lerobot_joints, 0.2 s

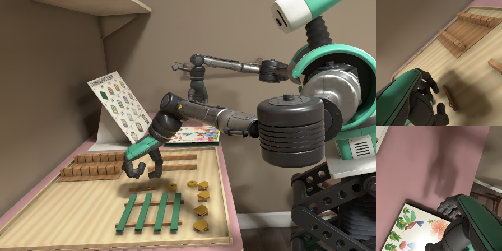R joints 92 58 -64 88 83 -101 119, 584 -294 88, 5 64 -77, 0 -77 -64, 70, tips 15 4 124, 21 89 125, 4 89 125, -13 90 122, -27 90 109. L joints 95 77 -82 122 54 -68 62, 541 295 41, 1 -1 -100, -98 -19 -1, 11, tips 17 -28 106, 18 -66 108, 6 -43 74, -10 -40 66, -21 -39 60. Torso joints 136. Base. Camera 181 981 385, 31 -92 -26, -95 -30 -7
{"right_j1.pos": 91.9, "right_j2.pos": 58.3, "right_j3.pos": -63.7, "right_j4.pos": 87.9, "right_j5.pos": 83.3, "right_j6.pos": -101.0, "right_j7.pos": 118.9, "right_grip.pos": 73, "right_thumb_x.pos": 15.1, "right_thumb_y.pos": 4.1, "right_thumb_z.pos": 124.3, "right_index_x.pos": 21.4, "right_index_y.pos": 89.2, "right_index_z.pos": 125.3, "right_middle_x.pos": 4.4, "right_middle_y.pos": 89.4, "right_middle_z.pos": 124.9, "right_ring_x.pos": -12.7, "right_ring_y.pos": 89.8, "right_ring_z.pos": 121.8, "right_little_x.pos": -27.5, "right_little_y.pos": 90.5, "right_little_z.pos": 108.8, "left_j1.pos": 94.8, "left_j2.pos": 77.4, "left_j3.pos": -82.4, "left_j4.pos": 121.8, "left_j5.pos": 54.3, "left_j6.pos": -68.1, "left_j7.pos": 62.3, "left_grip.pos": 12, "left_thumb_x.pos": 17.3, "left_thumb_y.pos": -28.4, "left_thumb_z.pos": 106.1, "left_index_x.pos": 17.6, "left_index_y.pos": -65.7, "left_index_z.pos": 107.9, "left_middle_x.pos": 6.4, "left_middle_y.pos": -43.4, "left_middle_z.pos": 73.8, "left_ring_x.pos": -9.8, "left_ring_y.pos": -40.2, "left_ring_z.pos": 65.7, "left_little_x.pos": -21.4, "left_little_y.pos": -39.2, "left_little_z.pos": 59.9, "t1.pos": 135.7, "forward.pos": 0.0, "left.pos": 0.0, "turn_left.pos": 0.0}

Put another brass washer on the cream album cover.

{"right_j1.pos": 91.9, "right_j2.pos": 58.3, "right_j3.pos": -63.7, "right_j4.pos": 87.8, "right_j5.pos": 83.3, "right_j6.pos": -100.9, "right_j7.pos": 118.8, "right_grip.pos": 72, "right_thumb_x.pos": 15.2, "right_thumb_y.pos": 4.2, "right_thumb_z.pos": 124.3, "right_index_x.pos": 21.4, "right_index_y.pos": 89.3, "right_index_z.pos": 125.2, "right_middle_x.pos": 4.4, "right_middle_y.pos": 89.2, "right_middle_z.pos": 124.9, "right_ring_x.pos": -12.6, "right_ring_y.pos": 89.5, "right_ring_z.pos": 121.6, "right_little_x.pos": -27.7, "right_little_y.pos": 91.8, "right_little_z.pos": 108.7, "left_j1.pos": 94.4, "left_j2.pos": 78.8, "left_j3.pos": -82.0, "left_j4.pos": 121.5, "left_j5.pos": 53.6, "left_j6.pos": -69.6, "left_j7.pos": 64.2, "left_grip.pos": 12, "left_thumb_x.pos": 17.3, "left_thumb_y.pos": -28.2, "left_thumb_z.pos": 106.2, "left_index_x.pos": 17.3, "left_index_y.pos": -65.4, "left_index_z.pos": 107.1, "left_middle_x.pos": 6.4, "left_middle_y.pos": -43.4, "left_middle_z.pos": 73.9, "left_ring_x.pos": -9.9, "left_ring_y.pos": -40.6, "left_ring_z.pos": 65.7, "left_little_x.pos": -21.1, "left_little_y.pos": -39.3, "left_little_z.pos": 60.1, "t1.pos": 135.7, "forward.pos": 0.0, "left.pos": 0.0, "turn_left.pos": 0.0}
